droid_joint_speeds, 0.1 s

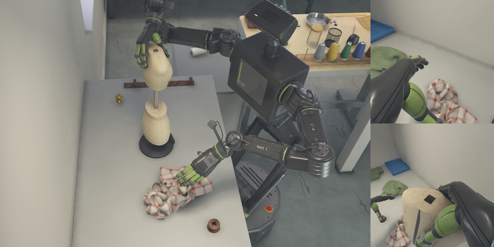R joints 80 51 -24 106 93 -94 58, 440 -195 512, -2 63 -78, 99 11 6, 92, tips 14 -8 124, 21 99 126, 4 98 126, -13 96 122, -28 94 107. L joints 108 54 -116 125 40 -49 127, 504 124 245, 21 -57 -79, -94 -34 -1, 96, tips 15 28 114, 21 -122 114, 4 -122 116, -13 -122 112, -28 -117 92. Torso joints 457. Base. Camera 1084 831 1509, -41 -52 -75, -82 58 4

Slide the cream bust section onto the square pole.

[-0.78, 0.28, 0.17, 0.45, -0.08, 0.46, -0.10, 0.20, 0.000, 0.000, 0.000, 0.000, 0.000, 0.000, 0.000, 0.000, 0.000, 0.000, 0.000, 0.000, 0.000, 0.000, 0.000, 0.00, 0.00, 0.00, 0.00, 0.00, 0.00, 0.00, 0.00, 0.000, 0.000, 0.000, 0.000, 0.000, 0.000, 0.000, 0.000, 0.000, 0.000, 0.000, 0.000, 0.000, 0.000, 0.000, 0.000, 0.000, 0.000, 0.00]
